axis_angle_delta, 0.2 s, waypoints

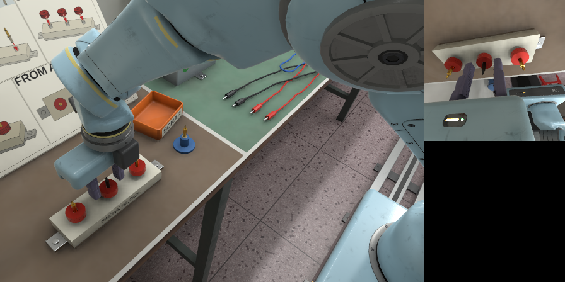R 518 226 57, 0 0 -100, 4 -100 0, 37. Camera 232 410 490, 37 -58 -72, -78 -62 11

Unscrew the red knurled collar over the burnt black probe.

position: -0.1 0.4 -1.1; rotation: 0.79 -0.47 0.40 0.2
